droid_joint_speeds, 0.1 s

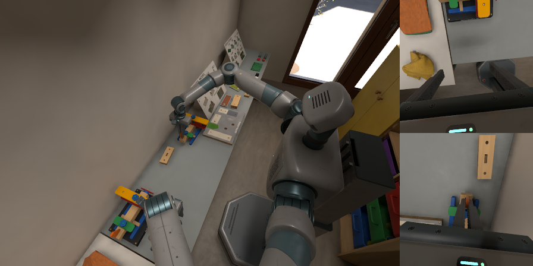R joints 95 30 -111 86 -84 72 149, 675 -186 112, 1 0 -100, 100 -8 0, 7. L joints -20 121 22 128 113 -72 45, 430 394 298, 0 0 -100, 0 -100 0, 128. Torso joints 691. Base. Camera 273 511 1052, 24 -60 -76, -93 -36 0

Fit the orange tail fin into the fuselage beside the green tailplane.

[-0.04, -0.01, -0.01, -0.01, -0.03, -0.03, 0.00, 1.00, 0.00, 0.00, 0.00, 0.00, 0.00, 0.00, 0.00, 0.00, 0.000, 0.000, 0.000, 0.00]
